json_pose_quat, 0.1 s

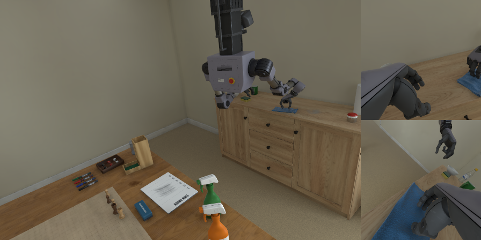R 585 -171 880, 0 0 -100, -4 100 0, 37, tips 15 21 124, 23 72 125, 5 73 125, -11 40 66, -27 38 59. L 540 144 986, 10 -44 -89, -99 7 -14, 40, tips 15 -19 124, 23 -75 125, 5 -74 125, -11 -40 66, -27 -38 59. Base. Camera -1421 -910 1737, 63 68 -39, 68 -72 -16
{"right": {"position": [0.585, -0.171, 0.880], "rotation": [0.002, 0.020, -1.000, -0.002], "gripper": 0.037, "thumb": [0.015, 0.021, 0.124], "index": [0.023, 0.072, 0.125], "middle": [0.005, 0.073, 0.125], "ring": [-0.011, 0.040, 0.066], "little": [-0.027, 0.038, 0.059]}, "left": {"position": [0.540, 0.144, 0.986], "rotation": [0.113, 0.653, -0.722, 0.200], "gripper": 0.040, "thumb": [0.015, -0.019, 0.124], "index": [0.023, -0.075, 0.125], "middle": [0.005, -0.074, 0.125], "ring": [-0.011, -0.040, 0.066], "little": [-0.027, -0.038, 0.059]}, "base": [0.000, 0.000, 0.000]}

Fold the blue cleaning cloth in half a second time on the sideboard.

{"right": {"position": [0.585, -0.170, 0.874], "rotation": [0.001, 0.020, -1.000, -0.001], "gripper": 0.032, "thumb": [0.015, 0.025, 0.124], "index": [0.023, 0.070, 0.125], "middle": [0.005, 0.071, 0.124], "ring": [-0.011, 0.040, 0.067]}, "left": {"gripper": 0.041, "thumb": [0.015, -0.019, 0.125], "ring": [-0.012, -0.040, 0.066]}}
